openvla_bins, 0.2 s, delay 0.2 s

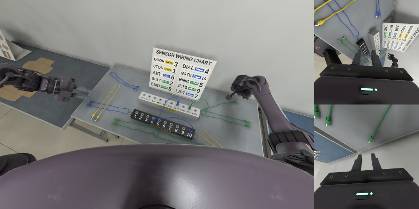R 590 -61 728, 62 28 73, -48 -61 64, 28. L -365 -55 560, 65 17 74, 53 -79 -29, 28. Base. Head 0 60. Camera 709, 0 -49 -87

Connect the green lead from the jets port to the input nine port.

134 131 139 149 149 153 65 128 128 128 128 128 128 66 128 128 128 128 128
